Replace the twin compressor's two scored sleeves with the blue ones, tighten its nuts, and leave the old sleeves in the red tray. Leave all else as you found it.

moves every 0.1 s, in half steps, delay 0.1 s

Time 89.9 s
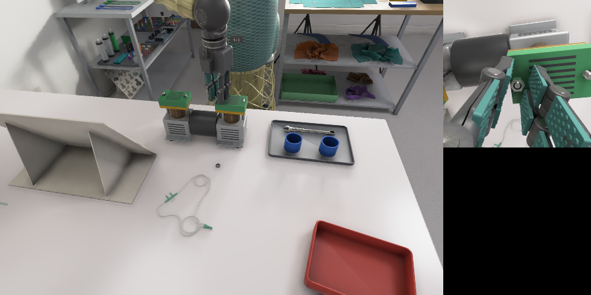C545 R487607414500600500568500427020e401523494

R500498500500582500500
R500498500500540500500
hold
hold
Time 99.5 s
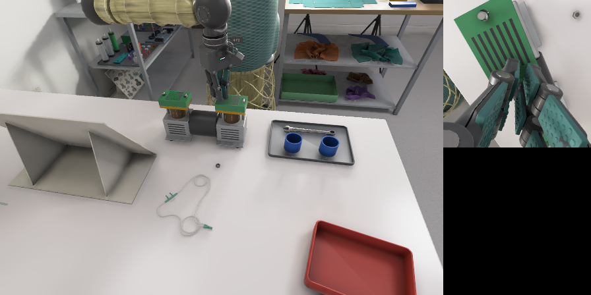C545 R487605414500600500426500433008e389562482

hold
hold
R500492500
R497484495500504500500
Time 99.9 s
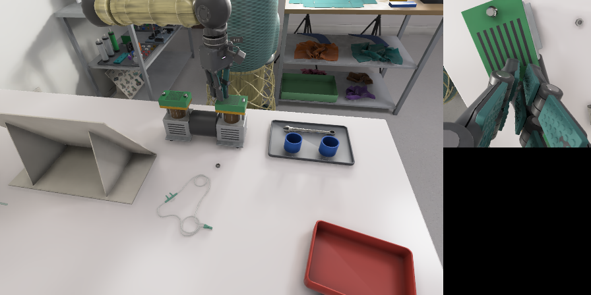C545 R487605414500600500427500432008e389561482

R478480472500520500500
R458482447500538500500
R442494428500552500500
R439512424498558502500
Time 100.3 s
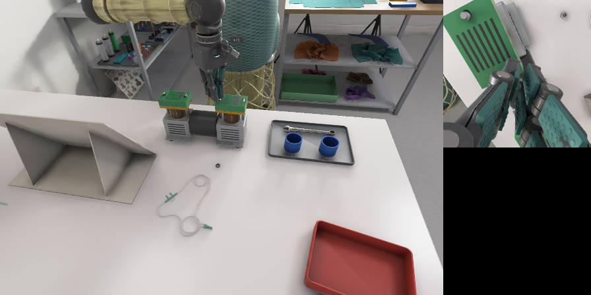C545 R481601406501600501415501448008e389560482

R444542431498562502500
R454570444498562502500
R459588449498562500500
R463596454498562500500e498548488
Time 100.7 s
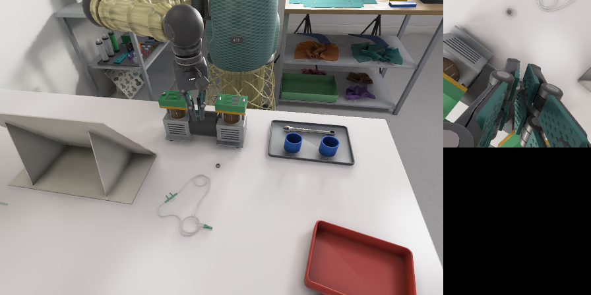C545 R469612392500600501400500492008e389564481

R464600458498562500500
R468602461498560502500
R475598468498552500500
R481592477498540500500
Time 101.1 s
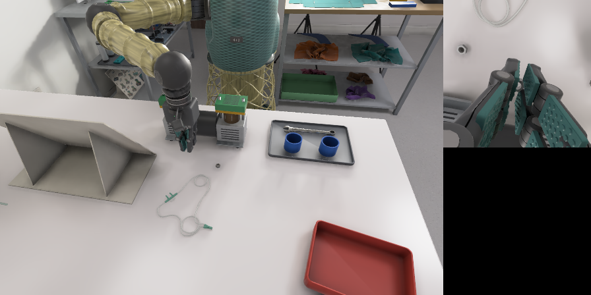C545 R462634383500600501407500537008e390575479

R490564488500522500500
R496536497
R502518500
R502514502
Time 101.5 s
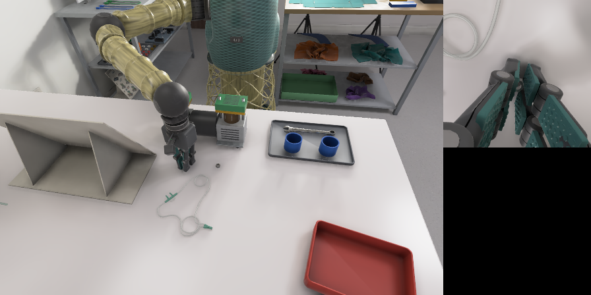C545 R460646380500600501413500549008e390579478

hold
hold
R500504500
R500502500500500500514
hold
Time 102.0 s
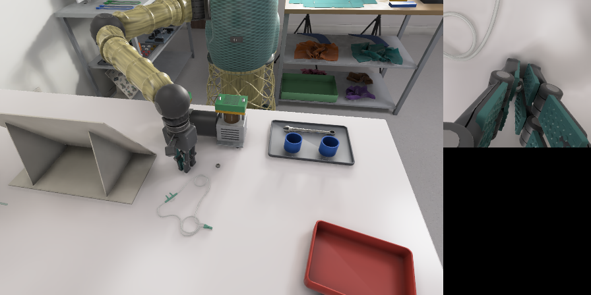C545 R460647380500600500413500549008e390579478

hold
hold
R500502502
R500492502
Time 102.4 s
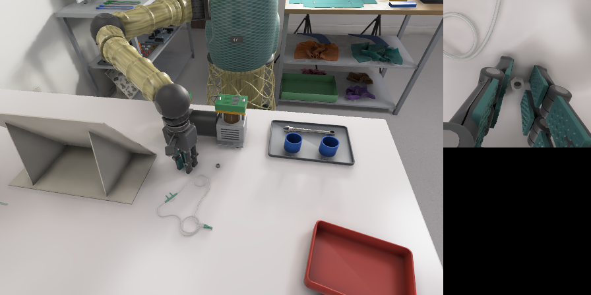C545 R460646380500600500413500549022e390579478

R502474502500502500540
R509440507500512500540
R516412515500526500540
R525396522500542500532e503452507
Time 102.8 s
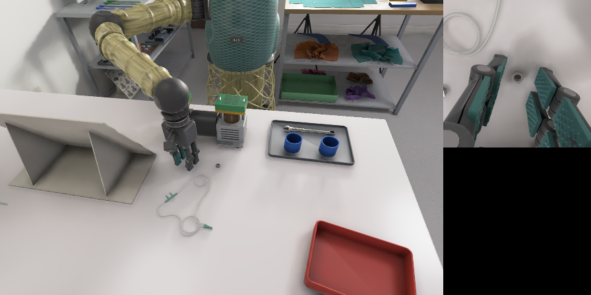C545 R461638381500600500416500555059e390573479

R531392525500554500500
R534392528500556500500
R536392530500556500500
R543406537502556500500
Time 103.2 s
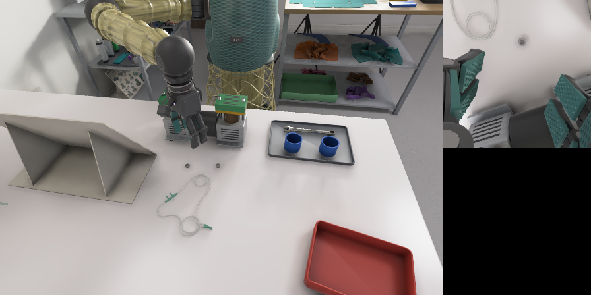C545 R468614387500600499444501583078e392560481

R552428545502556500500
R568460557500558500500
R580484569500558498500
R582496571502554498500
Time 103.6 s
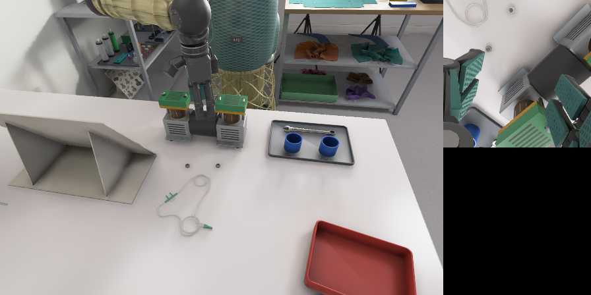C545 R481601398500600499485501599077e395551482

R577500567502548498500e519482497
R559502550500536500500
R536502530500522500500
R516500515502510498500
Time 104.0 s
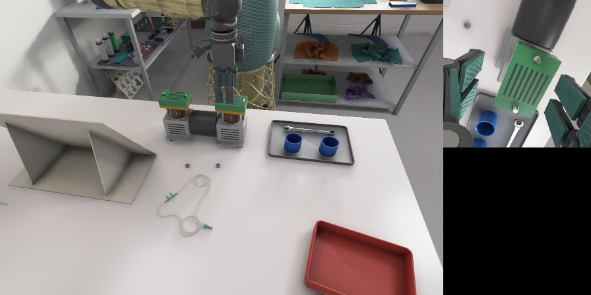C545 R495601411499600499517501599077e398547482

R505500505
hold
hold
R502524502500502500500
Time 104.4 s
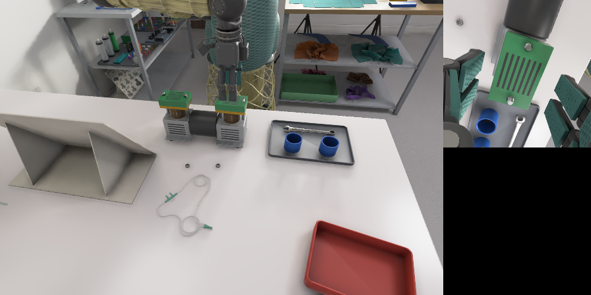C545 R496601412500600500519500598077e398547482

R501546504500504500500
R500550502
R500538500
R500528500
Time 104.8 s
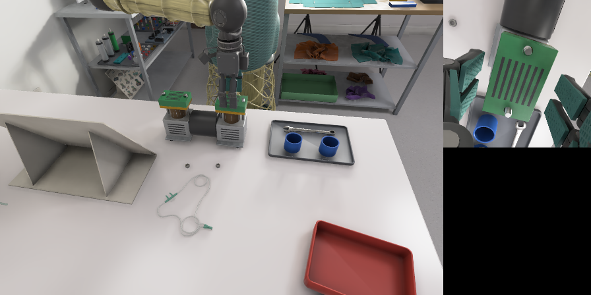C545 R496610412500600500521500598078e397551481

R500522502
R500518502
R500512500
R502506500
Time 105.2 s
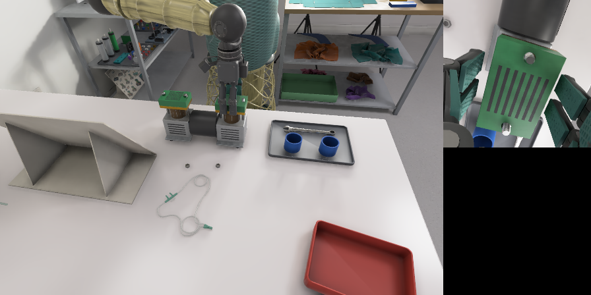C545 R496614412500600500521500598078e397552481

R502502500
hold
hold
R500500500500500500460
R500500500500500500460
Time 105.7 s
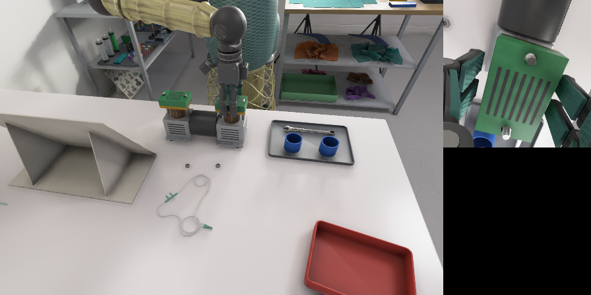C545 R496615412500600500521500598078e397552480

R500500500500500500460
R500500500500500500460
R500500500500500500490
R500500500500500500490
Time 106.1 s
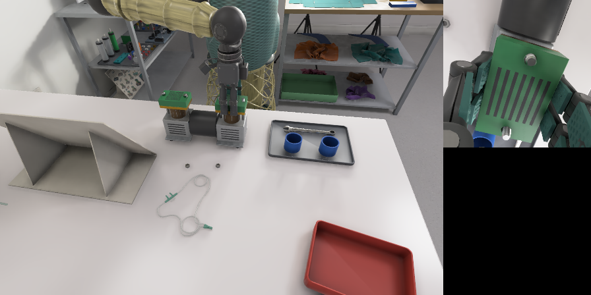C545 R496615412500600500521500598057e397553480

R500496500500500500490
R500488500
R502474500
R502460500
R502454500
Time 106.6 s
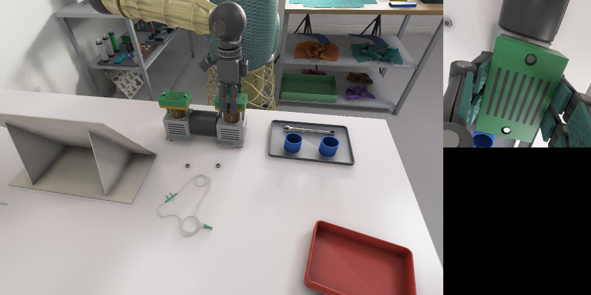C545 R496610412500600500521500598057e397550481

R500454500
R507458483
R516466450e539498482
R527478419e564506467
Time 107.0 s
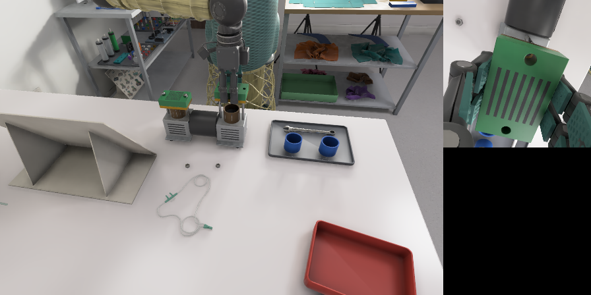C545 R498601407500600501521499598057e402548480

R534488400e581512462
R532506400
R526534413
R521566432
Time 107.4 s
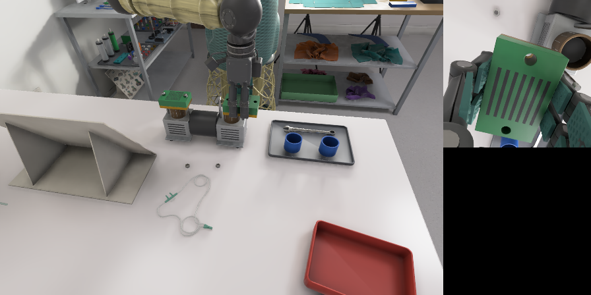C545 R504604387500600502521498598057e419552471

R518594450
R512610463
R511614469
R508612475
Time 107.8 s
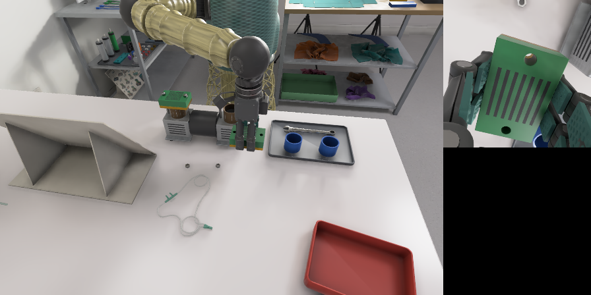C545 R507626377500600501521499598057e426564466

R507608483
R504586488
R501552496
R500524502498500500500
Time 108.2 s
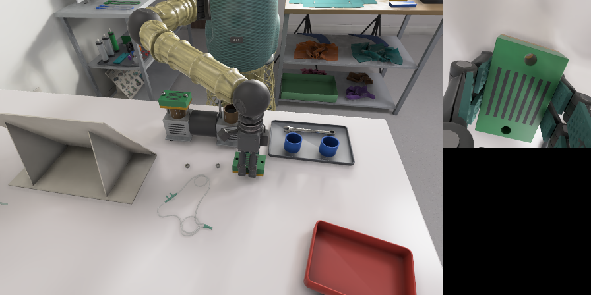C545 R508645374500600501521499598057e428574464

R500512502
R500508500
R500504500
hold
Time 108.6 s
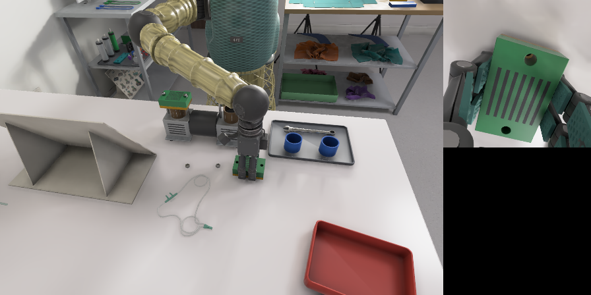C545 R508646375500600500521500598057e428575464

hold
R500502500
R500502500500500500518
hold
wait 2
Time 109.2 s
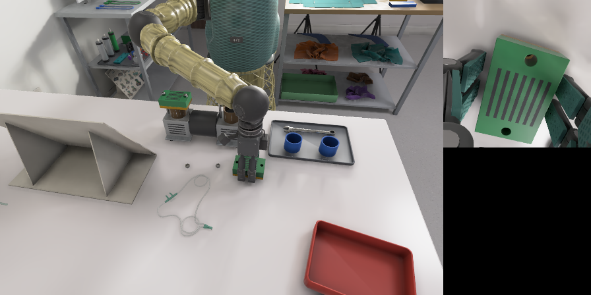C545 R508647374500600500521500598076e428575464

R500494502
R500470502
R500442500
R502422500
